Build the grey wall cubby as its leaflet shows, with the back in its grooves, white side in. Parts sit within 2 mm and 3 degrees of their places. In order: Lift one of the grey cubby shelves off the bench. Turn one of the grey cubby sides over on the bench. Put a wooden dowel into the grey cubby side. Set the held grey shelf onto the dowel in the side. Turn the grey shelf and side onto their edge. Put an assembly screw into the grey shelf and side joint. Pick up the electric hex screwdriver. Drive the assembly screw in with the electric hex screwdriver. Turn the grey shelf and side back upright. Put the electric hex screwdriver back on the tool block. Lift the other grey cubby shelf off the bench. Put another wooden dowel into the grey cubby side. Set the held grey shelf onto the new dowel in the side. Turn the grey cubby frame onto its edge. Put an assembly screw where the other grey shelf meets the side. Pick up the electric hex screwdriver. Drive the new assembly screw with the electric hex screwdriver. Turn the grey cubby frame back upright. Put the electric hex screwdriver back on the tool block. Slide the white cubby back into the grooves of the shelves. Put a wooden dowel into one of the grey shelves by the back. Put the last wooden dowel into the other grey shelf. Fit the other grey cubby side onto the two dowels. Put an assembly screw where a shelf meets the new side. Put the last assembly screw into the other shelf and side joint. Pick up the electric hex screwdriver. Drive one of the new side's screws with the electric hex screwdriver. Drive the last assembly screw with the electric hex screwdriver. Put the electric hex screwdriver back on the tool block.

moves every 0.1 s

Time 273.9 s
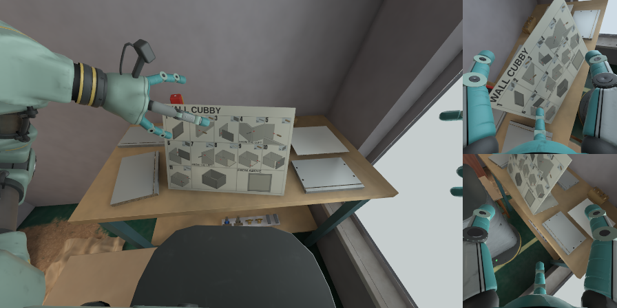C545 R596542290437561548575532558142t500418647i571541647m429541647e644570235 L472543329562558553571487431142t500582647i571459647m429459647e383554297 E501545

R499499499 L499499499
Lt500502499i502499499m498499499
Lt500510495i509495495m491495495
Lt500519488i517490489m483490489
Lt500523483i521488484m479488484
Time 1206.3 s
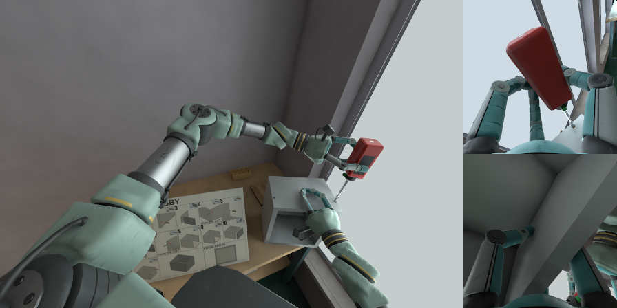C536 R568608338488499599500400499007t500483644i504508645m495508643e592633216 L593565331586507450450493414029t500538645i505486641m496485640e478541341 E528536

hold
hold
hold
L499504498
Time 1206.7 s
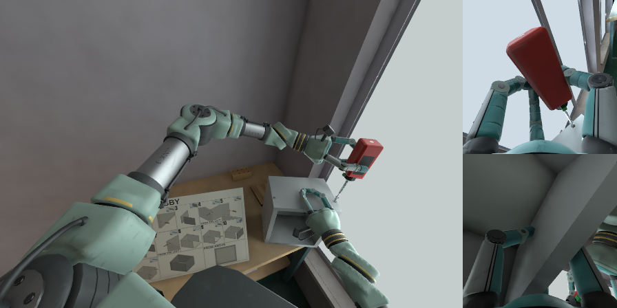C536 R568608338488499599500400499007t500483644i504508645m495508643e592633216 L593566331586507450450493413029t500538645i505486641m496485640e478541341 E528536

L499504498
L499504498
hold
L499505498
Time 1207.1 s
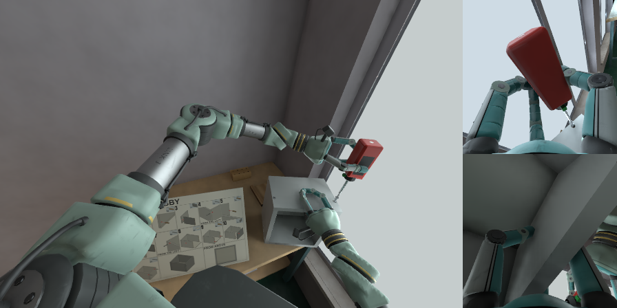C536 R568608338488499599500400499007t500483644i504508645m495508643e592633216 L593566331586507450451493413029t500538645i505486641m496485640e478541341 E528536

hold
hold
hold
L499505499
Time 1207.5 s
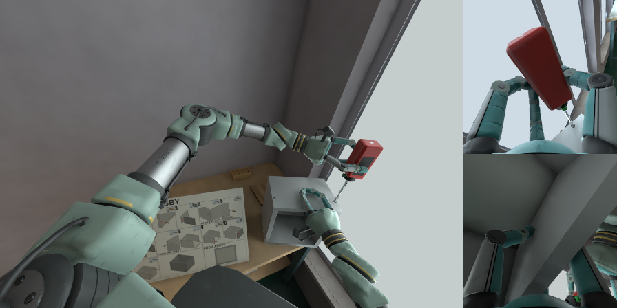C536 R568608338488499599500400499007t500483644i504508645m495508643e592633216 L593566331586507450451493413029t500538645i505486641m496485640e478542341 E528536

hold
hold
L499505498501502500500
hold
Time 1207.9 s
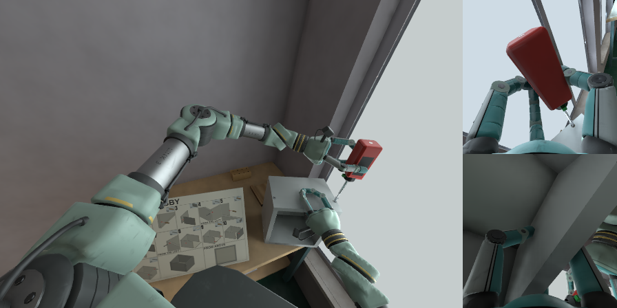C536 R568608338488499599500400499007t500483644i504508645m495508643e592633216 L593566331586507450451493413029t500538645i505486641m496485640e478542341 E528536

L499505498
hold
hold
L499505498
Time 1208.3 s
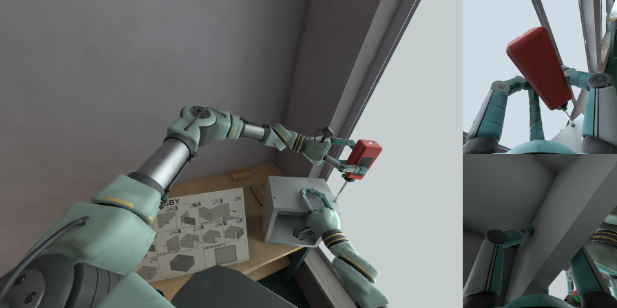C536 R568608338488499599500400499007t500483644i504508645m495508643e592633216 L593567331586507450451493413029t500538645i505486641m496485640e478542341 E528536

L499505498
hold
L499505498
hold
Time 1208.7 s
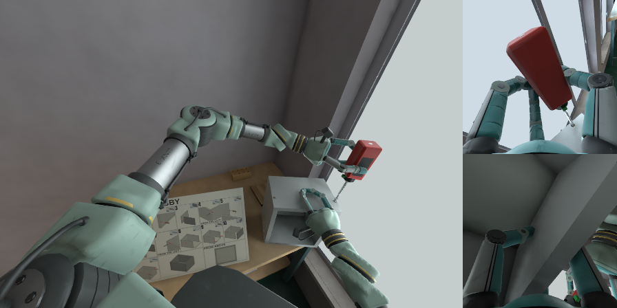C536 R568608338488499599500400499007t500483644i504508645m495508643e592633216 L593567331587507450451493413029t500538645i505486641m496485640e477542341 E528536

L499505498
hold
L499505498
hold
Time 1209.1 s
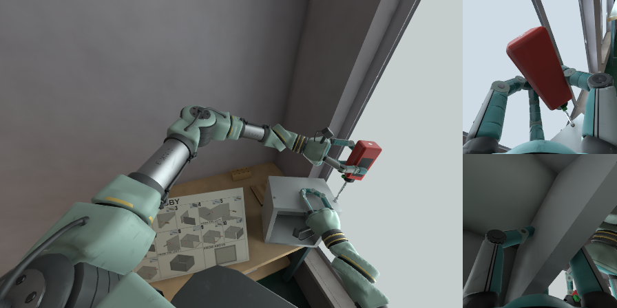C536 R568608338488499599500400499007t500483644i504508645m495508643e592633216 L593567331587507451451493413029t500538645i505486641m496485640e477542341 E528536

L499505498
hold
L499505498
L499506498
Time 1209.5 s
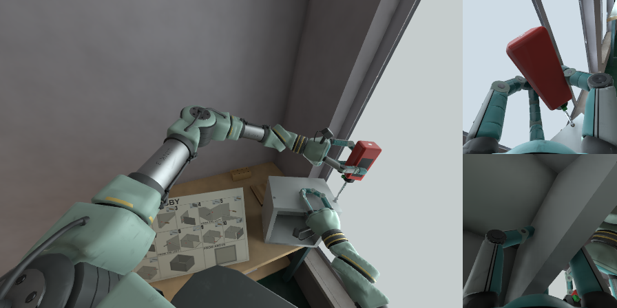C536 R568608338488499599500400499007t500483644i504508645m495508643e592633216 L593567331587507451451493413029t500538645i505486641m496485640e477543341 E528536

hold
hold
hold
L498506498
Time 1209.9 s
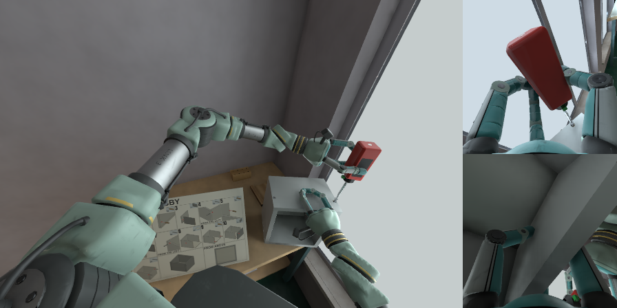C536 R568608338488499599500400499007t500483644i504508645m495508643e592633216 L593568331587507451451493413029t500538645i505486641m496485640e477543341 E528536

hold
hold
L499506498
hold
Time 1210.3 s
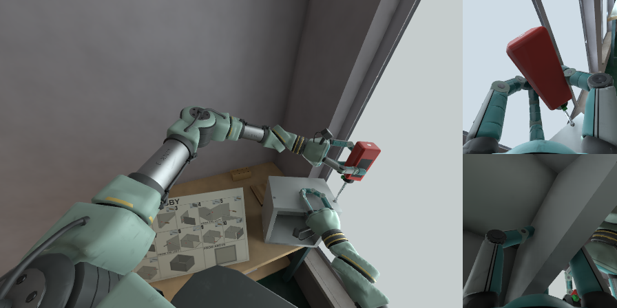C536 R568608338488499599500400499007t500483644i504508645m495508643e592633216 L593568331587507451451493413029t500538645i505486641m496485640e477543341 E528536

hold
hold
hold
hold
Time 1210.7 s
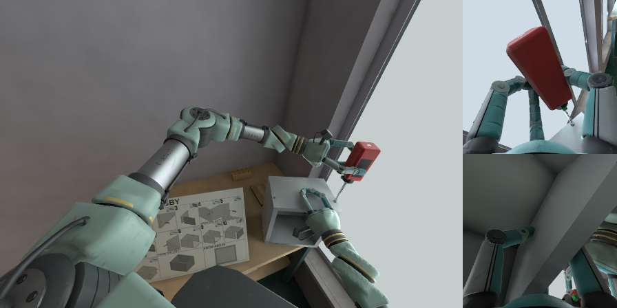C536 R568608338488499599500400499007t500483644i504508645m495508643e592633216 L593568331587507451451493413029t500538645i505486641m496485640e477543341 E528536

hold
L499504498
hold
hold
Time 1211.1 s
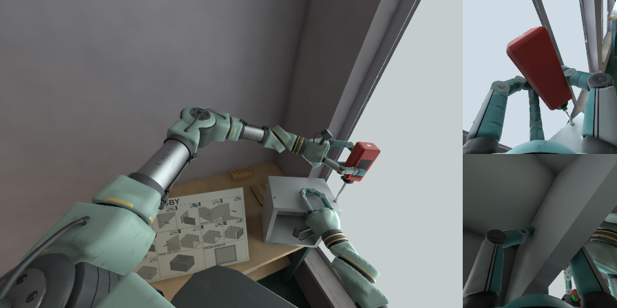C536 R568608338488499599500400499007t500483644i504508645m495508643e592633216 L593568331587507451451493413029t500538645i505486641m496485640e477543341 E528536

hold
hold
hold
hold
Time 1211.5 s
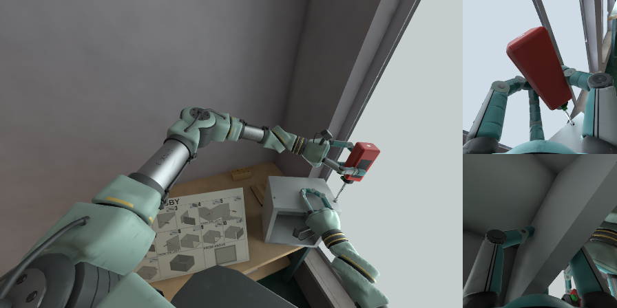C536 R568608338488499599500400499007t500483644i504508645m495508643e592633216 L593569331587507451451493413029t500538645i505486641m496485640e477543341 E528536

hold
hold
hold
hold
